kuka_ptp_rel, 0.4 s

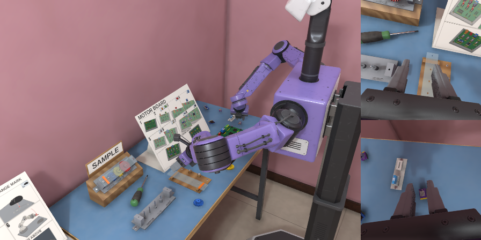R joints 99 53 42 113 26 95 120, 434 -372 45, 13 -56 -82, -97 -23 0, 25. L joints 113 68 37 132 13 58 72, 479 251 125, 64 -5 -77, -7 -100 0, 45. Torso joints 791. Base. Camera -113 1157 987, 46 -73 -51, -86 -51 -4

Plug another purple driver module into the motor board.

R: PTP_REL {A1 -1.38, A2 -0.75, A3 0.22, A4 -1.14, A5 -0.09, A6 -0.74, A7 0.82}
R: GRIP(19.3)
L: PTP_REL {A1 0.03, A2 0.07, A3 -0.03, A4 0.07, A5 -0.06, A6 0.04, A7 -0.01}
